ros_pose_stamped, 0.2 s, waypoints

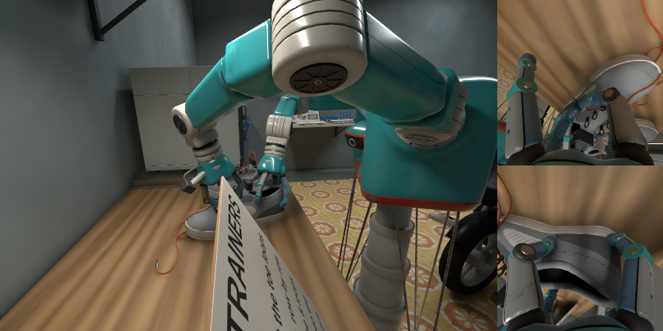R 369 195 58, 9 39 -92, -99 15 -3, 84, tips 0 -51 123, 55 0 123, 0 46 123, -58 0 124. L 422 336 106, -21 -19 -96, 80 54 -28, 0, tips 0 6 111, 81 0 120, 0 -7 111, -83 0 119. Base. Camera 207 803 364, 31 -90 -30, -95 -32 -3
right_pose: {position: {x: 0.3694, y: 0.1945, z: 0.0577}, orientation: {x: -0.642, y: 0.739, z: 0.120, w: 0.162}}
right_gripper: {position: 0.0840}
right_thumb: {thumb_x: 0.0000, thumb_y: -0.0512, thumb_z: 0.1229}
right_index: {index_x: 0.0554, index_y: 0.0000, index_z: 0.1230}
right_middle: {middle_x: 0.0000, middle_y: 0.0462, middle_z: 0.1232}
right_ring: {ring_x: -0.0577, ring_y: 0.0000, ring_z: 0.1236}
left_pose: {position: {x: 0.4224, y: 0.3359, z: 0.1063}, orientation: {x: -0.461, y: -0.876, z: 0.135, w: 0.047}}
left_gripper: {position: 0.0000}
left_thumb: {thumb_x: 0.0000, thumb_y: 0.0060, thumb_z: 0.1110}
left_index: {index_x: 0.0807, index_y: 0.0000, index_z: 0.1197}
left_middle: {middle_x: 0.0000, middle_y: -0.0066, middle_z: 0.1110}
left_ring: {ring_x: -0.0834, ring_y: 0.0000, ring_z: 0.1186}
base: {forward: 0.0000, left: 0.0000, turn_left: 0.000}

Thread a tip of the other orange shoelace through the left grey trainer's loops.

right_pose: {position: {x: 0.3695, y: 0.1949, z: 0.0549}, orientation: {x: -0.642, y: 0.739, z: 0.126, w: 0.162}}
right_gripper: {position: 0.0691}
right_thumb: {thumb_x: 0.0010, thumb_y: -0.0183, thumb_z: 0.1159}
right_index: {index_x: 0.0059, index_y: -0.0020, index_z: 0.1100}
right_middle: {middle_x: 0.0110, middle_y: 0.0032, middle_z: 0.1072}
right_ring: {ring_x: -0.0207, ring_y: -0.0020, ring_z: 0.1191}
left_pose: {position: {x: 0.4179, y: 0.3687, z: 0.1340}, orientation: {x: -0.521, y: -0.847, z: 0.030, w: 0.099}}
left_thumb: {thumb_x: 0.0000, thumb_y: -0.0045, thumb_z: 0.1020}
left_index: {index_x: 0.0780, index_y: 0.0000, index_z: 0.1206}
left_middle: {middle_x: 0.0000, middle_y: 0.0104, middle_z: 0.0955}
left_ring: {ring_x: -0.0837, ring_y: 0.0000, ring_z: 0.1184}
base: {forward: 0.0002, left: 0.0000, turn_left: 0.000}
